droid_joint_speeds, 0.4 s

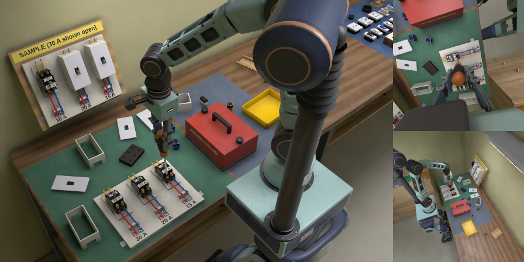R joints -31 6 4 124 -1 50 126, 326 209 1017, 0 0 -100, -100 0 0, 32. Torso joints 366. Base. Camera -399 664 1920, 55 -44 -71, -62 -79 1

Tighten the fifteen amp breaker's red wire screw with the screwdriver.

[-0.05, 0.01, -0.06, -0.01, 0.00, 0.00, 0.84, 1.00, 0.000, 0.000, 0.000, 0.000]
